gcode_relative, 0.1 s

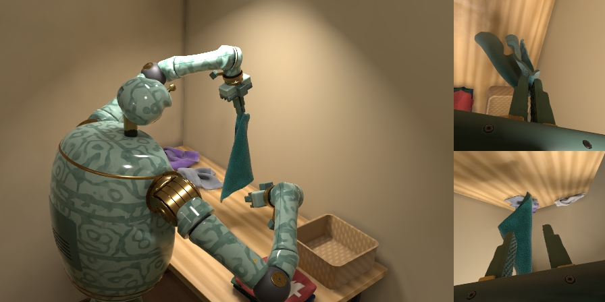R 423 -165 253, 22 84 -50, -97 25 0, 36. L 549 64 458, 34 1 -94, 94 -1 34, 6. Base. Camera -548 -1109 1041, 60 68 -42, 76 -64 6

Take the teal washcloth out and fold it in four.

T2 G91 G1 X0.0 Y0.0 Z0.0 A0.0 B0.0 C0.0 S7.1
